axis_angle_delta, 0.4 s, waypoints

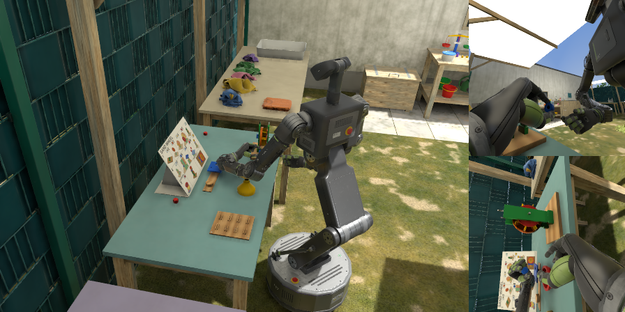R 292 51 88, 43 87 26, 83 -27 -48, 20, tips 15 22 124, 15 71 125, 6 44 75, -10 40 66, -22 39 60. L 354 172 124, -43 -86 -26, -34 42 -84, 7, tips 15 -31 124, 15 -62 126, 6 -45 62, -11 -42 56, -22 -42 51. Base. Camera -1195 1392 1282, 71 -48 -52, -55 -84 2

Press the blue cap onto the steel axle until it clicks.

right position: 4.5 8.9 2.4; rotation: 0.93 -0.04 -0.37 1.3; thumb: 0.0 0.0 0.0; index: 0.0 0.0 0.0; middle: 0.0 0.0 0.0; ring: 0.0 0.0 0.0; little: 0.0 0.0 0.0
left position: 0.0 0.0 0.0; rotation: -0.85 0.45 0.26 0.1; gripper: 0.0; thumb: 0.1 -0.8 -0.2; index: 0.1 0.8 -0.3; middle: 0.0 0.0 0.0; ring: 0.0 0.0 0.0; little: 0.0 0.0 0.0
base: 0.0 0.0 0.0
